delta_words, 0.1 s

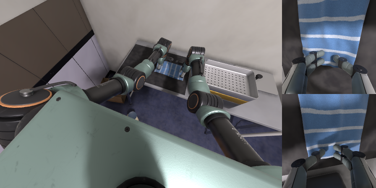R 329 604 489, 7 98 17, 37 -18 91, 20, tips 0 -18 145, 12 19 147, -12 19 147. L 161 602 571, 9 97 22, -37 24 -90, 22, tips 0 20 145, 12 -20 147, -12 -19 147. Base. Camera 1427, 0 89 45, 100 0 0

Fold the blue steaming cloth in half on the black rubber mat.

R down 1 near 2 tipaway 0 open 6t500495502i500500500m500500500 L right 1 near 1 open 2t500502501i500500500m500500500 B500500500
